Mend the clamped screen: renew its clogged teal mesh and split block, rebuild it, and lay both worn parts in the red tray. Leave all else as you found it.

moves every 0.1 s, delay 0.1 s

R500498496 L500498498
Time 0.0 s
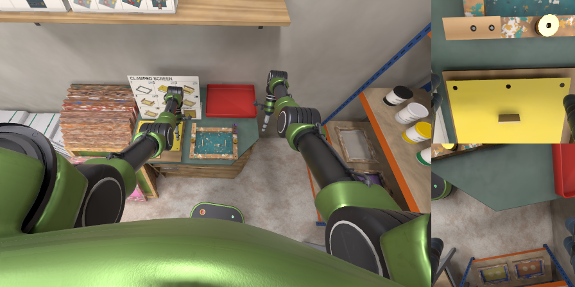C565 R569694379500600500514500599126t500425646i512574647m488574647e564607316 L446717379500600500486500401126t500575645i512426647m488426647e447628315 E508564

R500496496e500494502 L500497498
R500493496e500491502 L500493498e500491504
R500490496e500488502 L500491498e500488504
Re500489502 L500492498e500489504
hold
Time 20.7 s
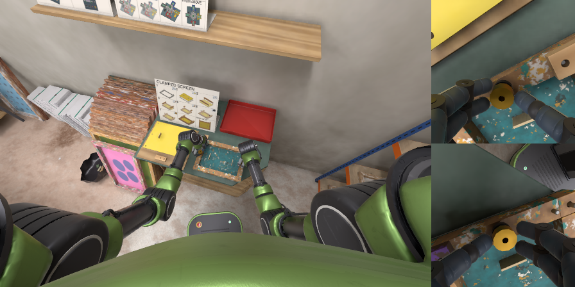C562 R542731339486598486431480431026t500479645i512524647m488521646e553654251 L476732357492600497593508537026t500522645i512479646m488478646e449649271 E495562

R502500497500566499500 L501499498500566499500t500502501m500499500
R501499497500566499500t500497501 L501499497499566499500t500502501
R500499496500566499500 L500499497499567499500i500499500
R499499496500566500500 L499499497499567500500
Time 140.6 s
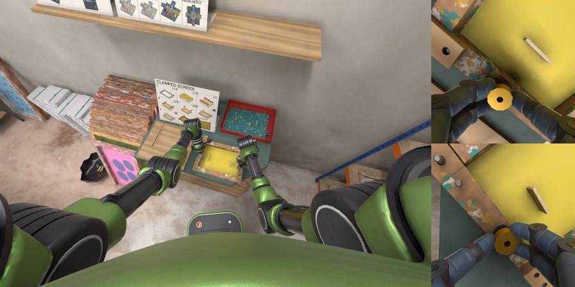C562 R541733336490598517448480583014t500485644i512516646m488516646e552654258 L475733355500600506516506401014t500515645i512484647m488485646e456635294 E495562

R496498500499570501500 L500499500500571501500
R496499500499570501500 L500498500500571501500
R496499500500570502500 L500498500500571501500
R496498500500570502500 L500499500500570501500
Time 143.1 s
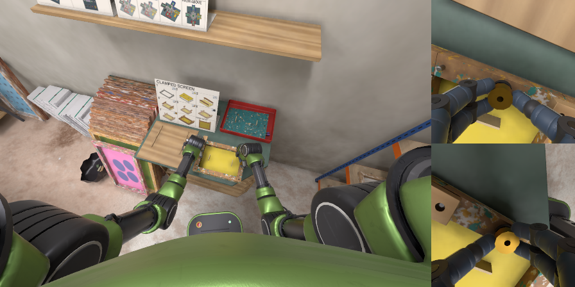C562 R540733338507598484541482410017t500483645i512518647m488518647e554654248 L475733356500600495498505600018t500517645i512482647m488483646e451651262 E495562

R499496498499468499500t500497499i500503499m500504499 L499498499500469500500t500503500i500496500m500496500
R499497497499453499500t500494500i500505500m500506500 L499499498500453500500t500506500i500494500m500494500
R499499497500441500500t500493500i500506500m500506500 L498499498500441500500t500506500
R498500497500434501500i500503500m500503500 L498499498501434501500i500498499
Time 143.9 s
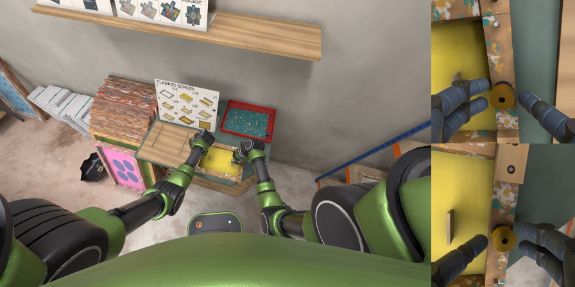C562 R540732337519598504597480515031t500475645i512524646m488524647e553654254 L475733355506600499403506525031t500525645i512477646m488477646e458645276 E495562

R500500496500430500500 L499498497499430500500
R501499497500430500500 L500498497499430500500
R502499497499431500500 L500498497499430500500
R502499497499431500500 L500498496498430500500
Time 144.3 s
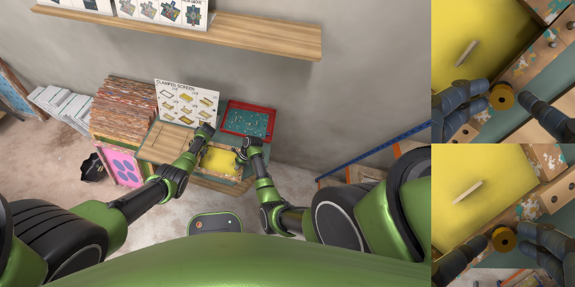C562 R541732337509598518545480587031t500475645i512524646m488524647e553654258 L475732355504600505422506437031t500525645i512477646m488477646e461638288 E495562

R502499498499431500500 L500498497498430499500
R501499499500430499500 L501499497498430499500
R502499499500430499500 L501499497499430499500
R502499499500430499500 L501499498499430499500
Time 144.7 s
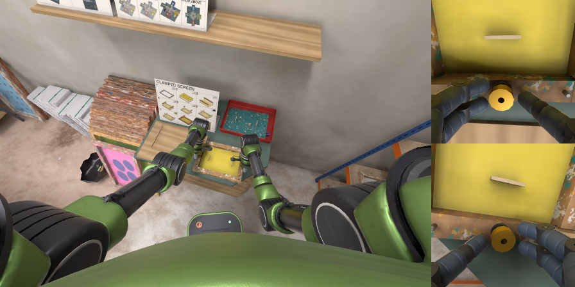C562 R541732337495598520476480595031t500475645i512524646m488524647e552654259 L475732355500600506483506402031t500525645i512477646m488477646e459634295 E495562

R502499499500430499500 L501499498500430499500
R501499500500430499500 L501498499500430499500
R501500501500431499500 L502499499500430499500
R501499501500432499500 L501499499500431498500
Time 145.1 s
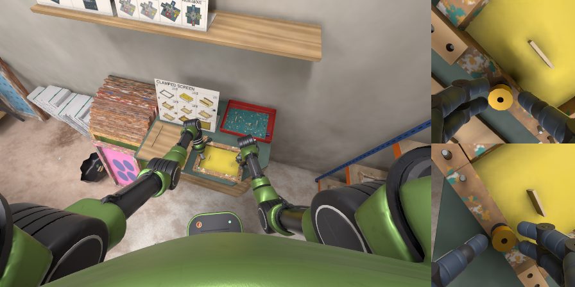C562 R541732337482598510414480547031t500475645i512524646m488524647e552654257 L476732355496600504561506421031t500525645i512477646m488477646e453639289 E495562

R501499501500439499500 L501499499500438498500
R500500500501449499500 L501499500500449499500
R500501500501463499500 L501499500501463499500
R500502500501477499500 L500500499501477499500
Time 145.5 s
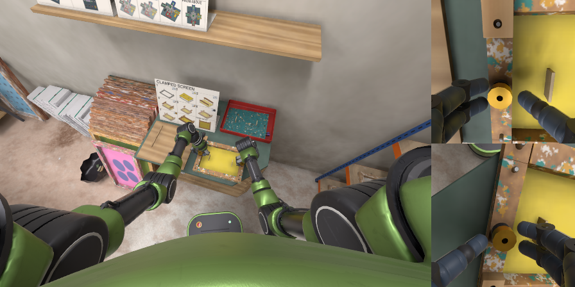C562 R542732338480598497403480486031t500475645i512524646m488524647e552654254 L476732355495600501596505474031t500525645i512477646m488477646e450645279 E495562

R500502500501488500500 L500500499501488500500
hold
L500500499500498500500
R500499499500500500500
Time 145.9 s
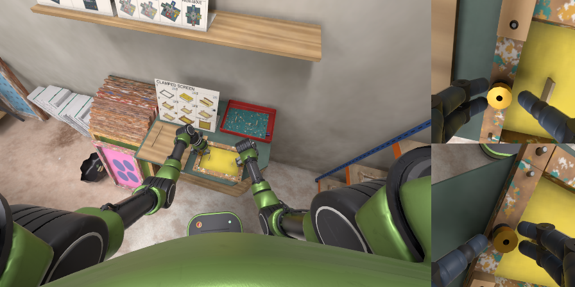C562 R542733338481598496405480476031t500475645i512524646m488524647e552654254 L476732355495600500599505484031t500525645i512477646m488477646e449646277 E495562

hold
hold
R500499498500501500500t500503500i500497500m500496500 L499499499501501500500t500496500i500504500m500504500
R500500498500502500500t500511500i500490500m500489500 L500499499501503500500t500492500i500507500m500507500
R500500499500503500500t500504499i500497499m500496499 L500499499500504500500t500495498i500504499m500504499
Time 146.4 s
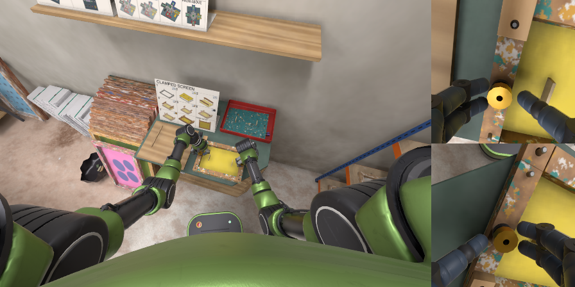C562 R542733338481598496405480477021t500480645i512519646m488518647e552654254 L476732355495600501598505483022t500520645i512480646m488481646e449646277 E495562

R500500499500505500500t500501500i500498500m500498500 L500499499500505500500t500498500i500502500m500502500
R500499499500511500500t500501500i500498500m500498500 L500499499500510500500t500496500i500499500m500504500
R500499498500519500500t500510497i500492498m500492498 L500499499500519500500t500498501
R500499498500534500500t500517494i500487496m500486496 L500499499500534500500t500497500m500501500
